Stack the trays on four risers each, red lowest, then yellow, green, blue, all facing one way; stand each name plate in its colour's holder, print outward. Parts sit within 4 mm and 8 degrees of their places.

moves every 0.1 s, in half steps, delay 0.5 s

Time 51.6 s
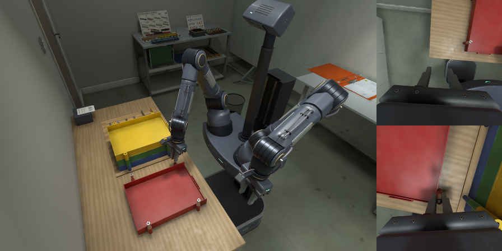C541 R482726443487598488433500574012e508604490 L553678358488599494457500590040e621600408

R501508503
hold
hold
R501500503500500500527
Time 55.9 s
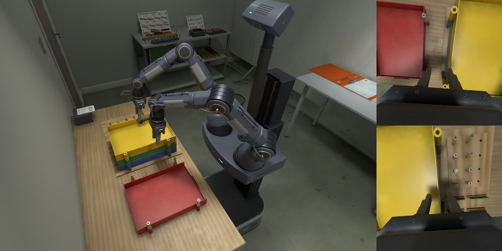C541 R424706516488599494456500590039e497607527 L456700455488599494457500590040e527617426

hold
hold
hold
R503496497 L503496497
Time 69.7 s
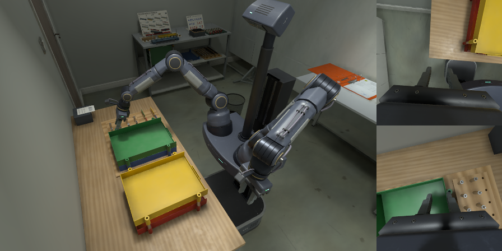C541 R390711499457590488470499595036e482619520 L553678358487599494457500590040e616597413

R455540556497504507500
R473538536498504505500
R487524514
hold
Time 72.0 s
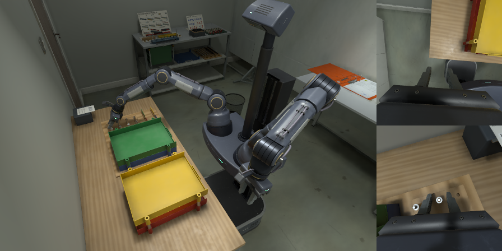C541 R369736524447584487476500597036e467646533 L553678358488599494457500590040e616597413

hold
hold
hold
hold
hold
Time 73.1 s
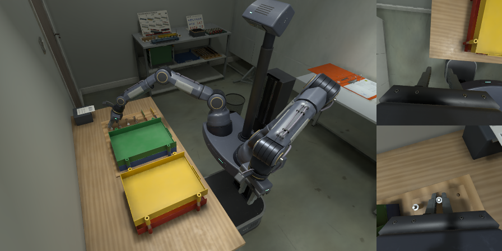C541 R369736525447584487476500597012e467646534 L553678358487599494457500590040e616597413

R543432421501492498500
R549444408502490496500
R551454407502490495500
R554462401502490492500
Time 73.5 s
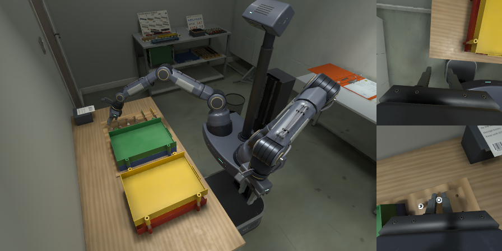C541 R370724522447584486475500597012e471636532 L553678358488599494457500590040e616597413

R556466400502490490500
R555472404504488491500
R555474400504488491500
R555478398504488491500
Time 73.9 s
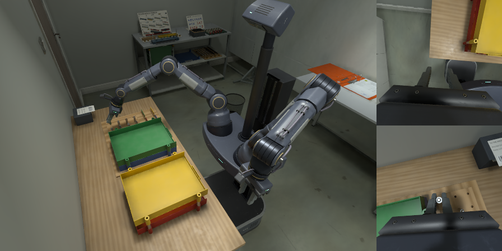C541 R379710505450585484469500595012e478624524 L553678358488599494457500590040e616597413

R554480401504490491500
R556482400503490493500
R556484400503488493500
R556486400503488493500
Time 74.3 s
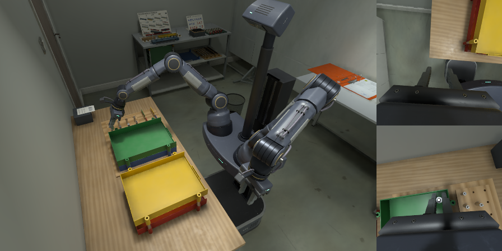C541 R390704484457588482461500592012e484617514 L553678358488599494457500590040e616597412

R556486396502488495500
R553486399501488498500
R553488399498488499500e520498447
R554488397497488501500e522500446
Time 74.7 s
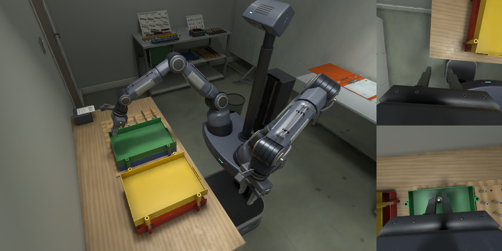C541 R402700463463591482454499589012e488614505 L553678358488599494457500590040e616597413

R555490398498488504500e521502448
R555492395496490505500
R554494397496490505500
R552494396495488506500
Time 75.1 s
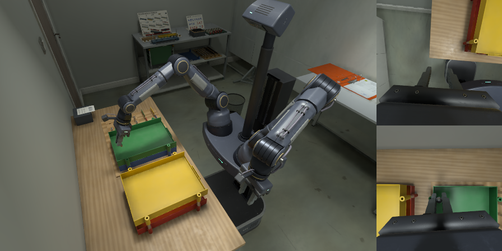C541 R413697441468593480447500585012e491613494 L553678358487599494457500590040e616597413

R551494398494488508500
R554496397492488507500
R553498399492488507500
R554500397492488507500
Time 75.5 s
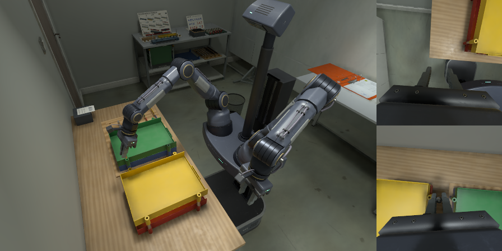C541 R425696419468592476440500580012e496614483 L553678358487599494457500590040e616597413

R554502397492488507500
R554506397492488507500
R553508399493490506500
R552514401496490505500
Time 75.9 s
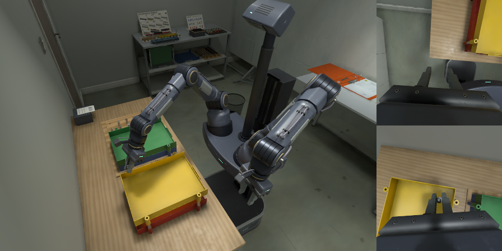C541 R436695396466589470433500575012e501617472 L553678358487599494457500590040e616597413

R550520406497490503500
R541528424497490501500
R527530451497494501500
R513520475
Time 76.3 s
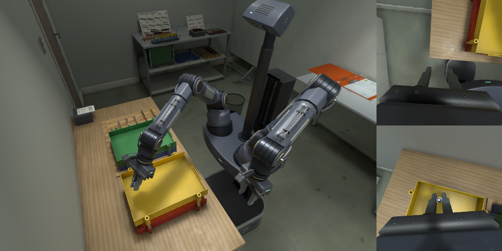C541 R447697374464585462427500569012e506625460 L553678358487599494457500590040e616597413

hold
hold
hold
hold
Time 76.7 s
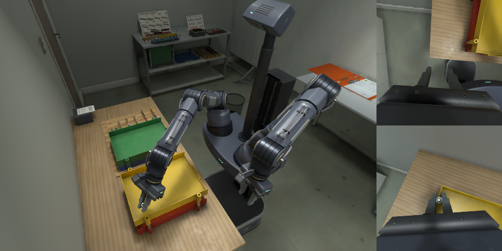C541 R457702356465584459423500564012e509636449 L553678358487599494457500590040e616597413

hold
R500498504
R499498506
hold
hold
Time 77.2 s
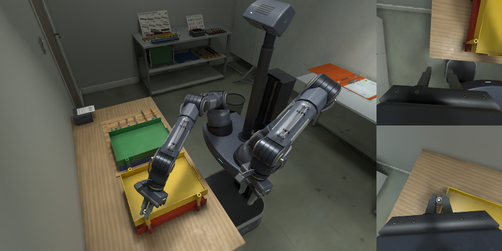C541 R458704354465584458423500563012e509638448 L553678358487599494457500590040e616597413

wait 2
R501502503
R501506503
R501510503
R501510503
R501510503
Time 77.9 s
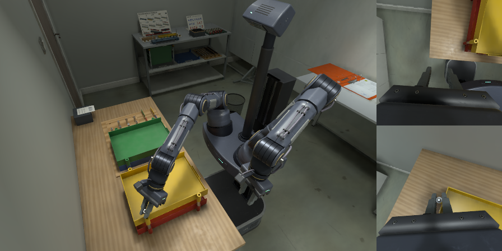C541 R457704354465584458423500563012e509637449 L553678358487599494457500590040e616597413

R501508503
R501508503
R501508503
R501506503
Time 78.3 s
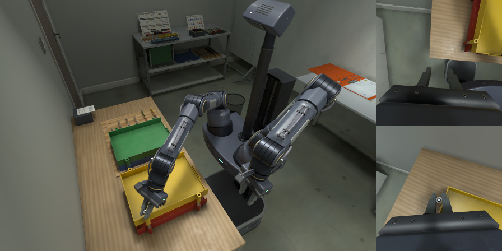C541 R457706354465584458423500563012e509638448 L553678358487599494457500590040e616597413

hold
hold
R501502503500500500523
hold
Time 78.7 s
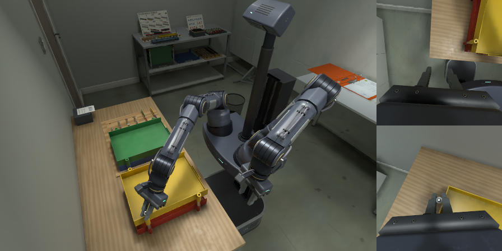C541 R457708354465584458423500563012e509639448 L553678358487599494457500590040e616597413

hold
hold
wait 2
R501482503
R501456503
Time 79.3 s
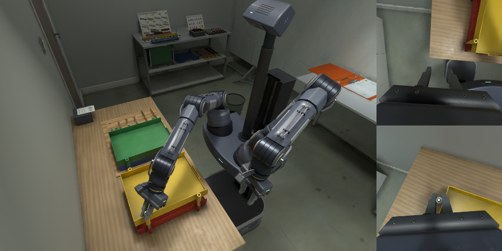C541 R457708354465584458423500563019e509639448 L553678358487599494457500590040e616597412

R500432509
R495424520501500498500
R485434544502504496500
R469446574502508496500
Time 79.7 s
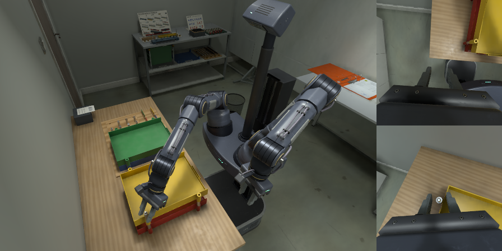C541 R457708354465584458423500563035e509639448 L553678358487599494457500590040e616597413

R460464596504510495500
R457476604504510495500
R459486604505510494500
R457490608503510493500
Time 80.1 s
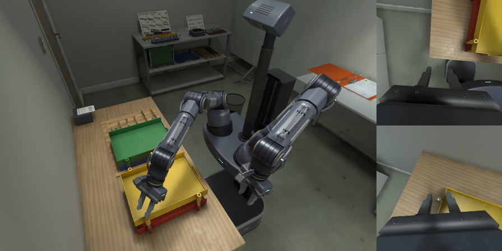C541 R457695356466584458423500564035e509631453 L553678358487599494457500590040e616597413

R458494606502510495500
R457498608504512495500
R457502608505512494500
R456504605503512493500
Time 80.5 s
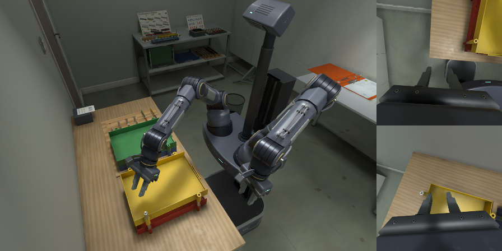C541 R448688376466586463427501569035e505619466 L553678358487599494457500590040e616597412

R455506607503512493500
R457508608505510494500
R459508604504510495500
R458510606504510495500
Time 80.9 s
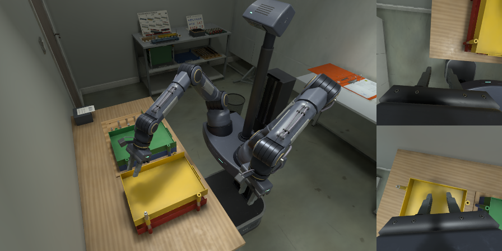C541 R439688398467589468433502574035e502612479 L553678358487599494457500590040e616597412

R458510606504510495500
R459512604503512493500
R459514604503512493500
R459514604504510495500
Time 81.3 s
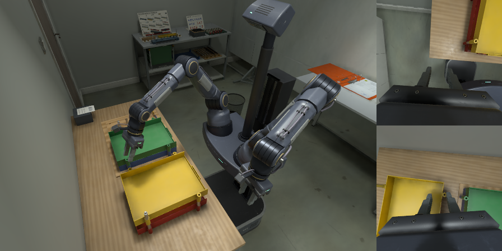C541 R429689420469591473439503580035e498609491 L553678358487599494457500590040e616597412

R459516604504510495500
R459518604504510495500
R457518604505512494500
R460520603503512493500
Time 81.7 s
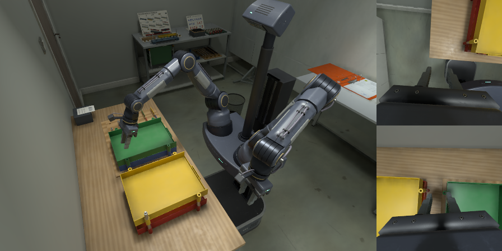C541 R420692442471593477447504584035e495609501 L553678358487599494457500590040e616597412

R459522604502512495500
R461522601504510495500
R460524603504510495500
R460526603504510495500
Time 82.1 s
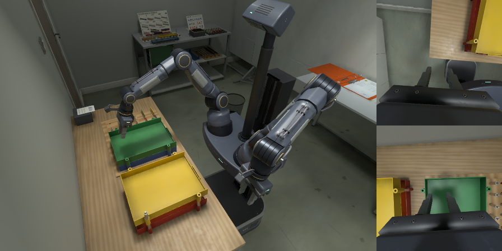C541 R411696464473595482453503588035e491611508 L553678358487599494457500590040e616597412

R459530600502510495500
R459532600504510495500
R461536601504510495500
R461538599504510495500
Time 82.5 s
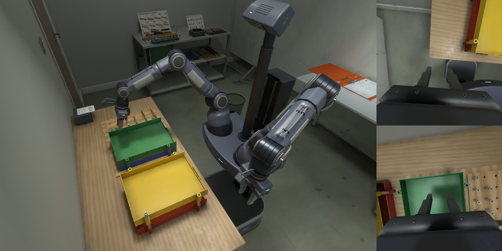C541 R402701486476596487460502592035e485616515 L553678358487599494457500590040e616597412

R464544593502510495500
R466552588502510495500
R472556575503508497500
R481556551503506499500
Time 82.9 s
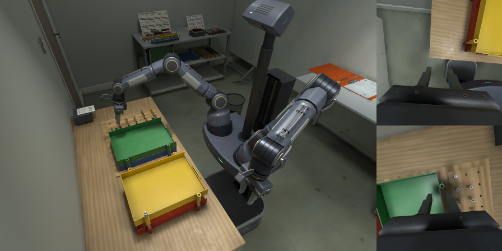C541 R392708507479597491467502594035e477625521 L553678358487599494457500590040e616597412

R491540524
R496520509
hold
hold
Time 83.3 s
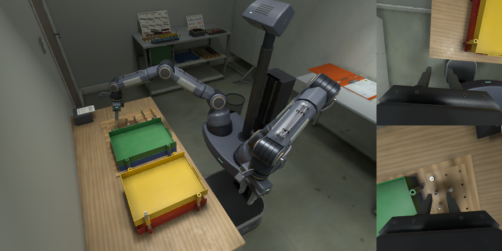C541 R385718526483598495474501597035e469639526 L553678358487599494457500590040e616597413

hold
hold
hold
R503498497
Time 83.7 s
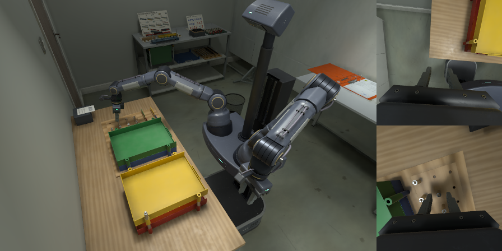C541 R382725531483598495476500597035e467644528 L553678358487599494457500590040e616597413

hold
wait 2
R503520499
R501542498
R500554500
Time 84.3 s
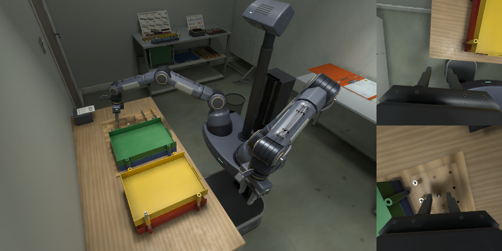C541 R382725531483598496476500597035e467643527 L553678358488599494457500590040e616597413

R502546501
R504528502
hold
hold
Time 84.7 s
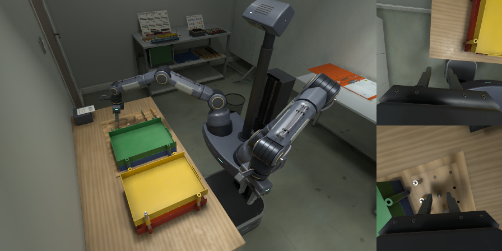C541 R383728531483598496476500597035e466645527 L553678358487599494457500590040e616597413

hold
R500498500500500500464
hold
hold
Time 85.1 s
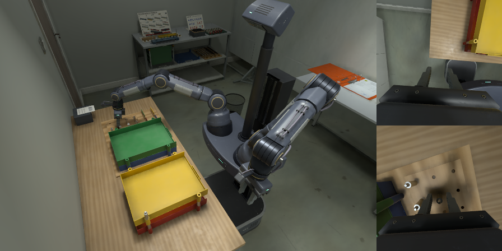C541 R382736531483598496476500597035e465649527 L553678358488599494457500590040e616597413

hold
hold
R503498499
hold
hold
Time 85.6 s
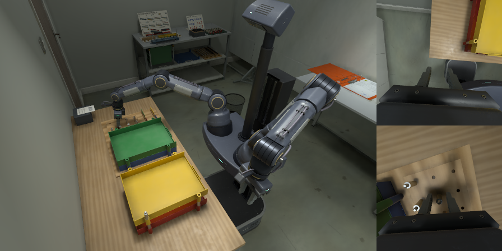C541 R382736531483598496476500597020e465649527 L553678358487599494457500590040e616597413

R502486501
R503464499
R507438490
R513418471500498500500
R521414450500494500500
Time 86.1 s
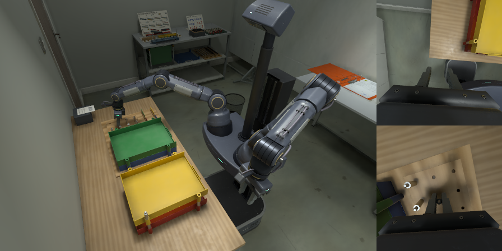C541 R382736531483598496476500597012e465649527 L553678358487599494457500590040e616597413

R529422432501492498500
R536434417501492498500
R538446412500492500500
R540454408500492500500
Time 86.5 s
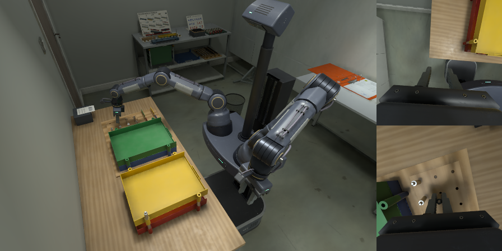C541 R383725528483598495475500597012e468641526 L553678358488599494457500590040e616597413

R541460405500490500500
R541466400500490500500
R541470400500490500500
R540474402498490499500
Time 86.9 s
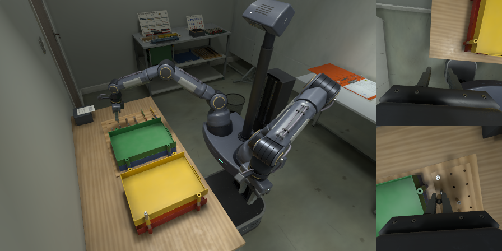C541 R390711512483598495470500595012e474629520 L553678358488599494457500590040e616597413

R540478402498490499500
R543482401500490500500
R544484399500490500500
R542486398500490500500
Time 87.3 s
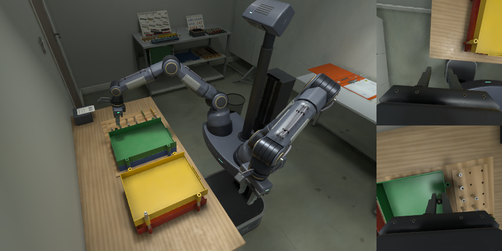C541 R398704491483598494463499593012e480620512 L553678358488599494457500590040e616597412

R542488398500490500500
R541492400500490500500
R542494398498490499500
R543498396498490499500
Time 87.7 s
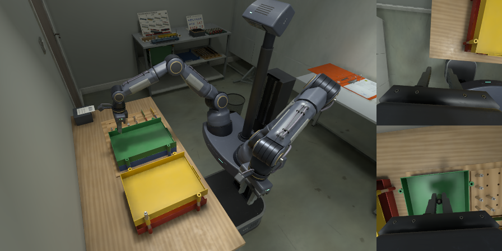C541 R407700470484598493456500590012e485617504 L553678358488599494457500590040e616597412

R541500400500490500500
R542504398500490500500
R541510400500490500500
R536518415500492500500
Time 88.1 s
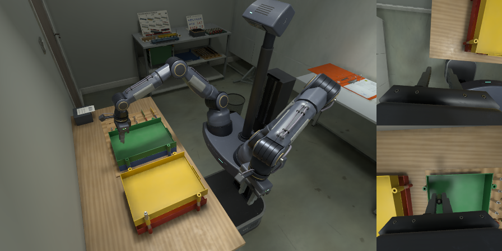C541 R416698448485598491450500587012e487617494 L553678358487599494457500590040e616597413

R528526438497494501500
R517522464497496501500
hold
R503500499
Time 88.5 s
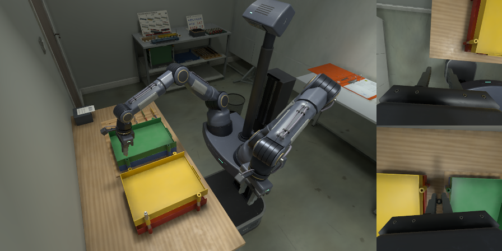C541 R425700426486599491444500583012e489621483 L553678358487599494457500590040e616597413

hold
hold
hold
hold
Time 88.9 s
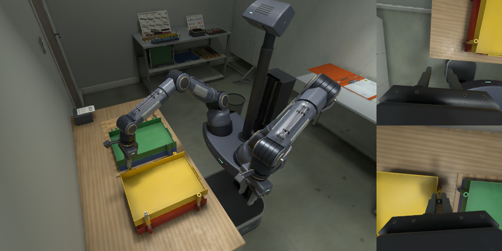C541 R429704417486598490441500581012e490624477 L553678358487599494457500590040e616597413

R500498504
hold
R500500504
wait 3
R501502503
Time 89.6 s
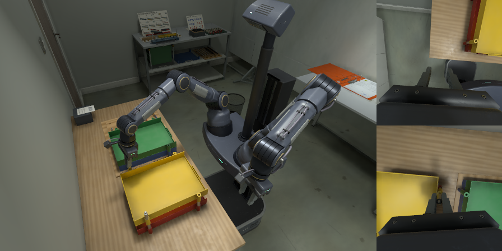C541 R429704417486598490441500581012e490624477 L553678358487599494457500590040e616597413

R499506502
R501510503
R501510503
R501510503
R501510503
R501510503
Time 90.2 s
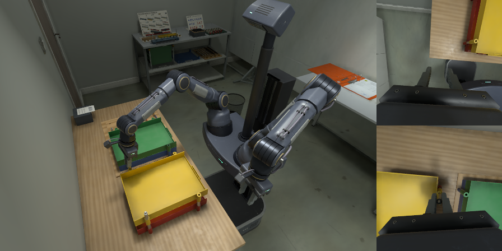C541 R429705417486598490441500581012e489624477 L553678358487599494457500590040e616597413

R501510503
hold
hold
hold
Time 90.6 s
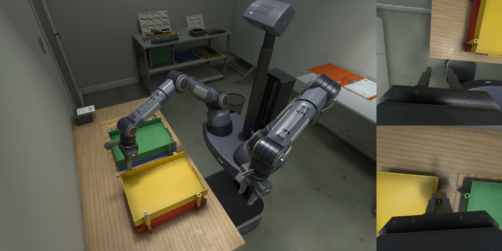C541 R428707417486598489441500581012e489625477 L553678358487599494457500590040e616597413

R501500503500500500523
hold
hold
hold
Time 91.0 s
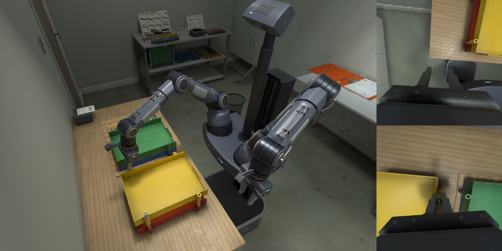C541 R428709417486598489441500581012e489625477 L553678358487599494457500590040e616597413

hold
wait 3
R501482503
R501456503
R501434507
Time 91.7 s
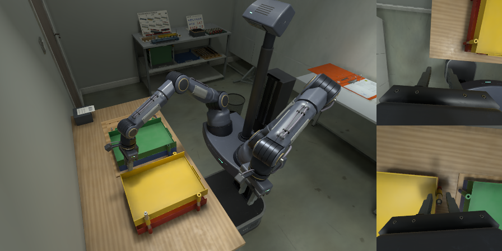C541 R428709417486598490441500581035e489625476 L553678358487599494457500590040e616597413

R498428519500502500500
R490440546500504500500
R479460580500506500500
R472482604500508500500e504468554
R470496609500510500500
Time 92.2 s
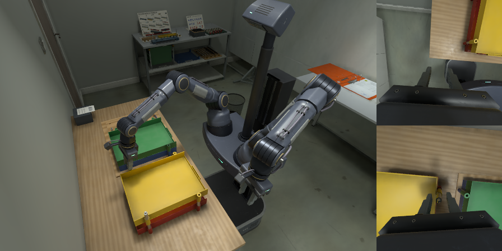C541 R428703417486598490441500581035e490623478 L553678358487599494457500590040e616597413

R472506610500510500500
R471512612500510500500
R472516610501512498500
R472518608501510498500
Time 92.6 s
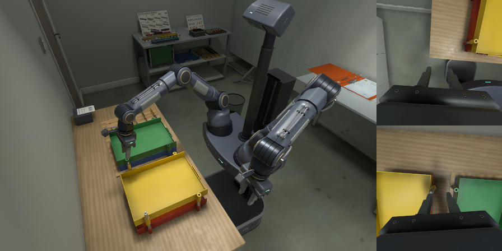C541 R425693429485598490444500583035e491616487 L553678358487599494457500590040e616597413

R472522608500510500500
R472524610502510501500
R472526610502510501500
R471526606500510500500
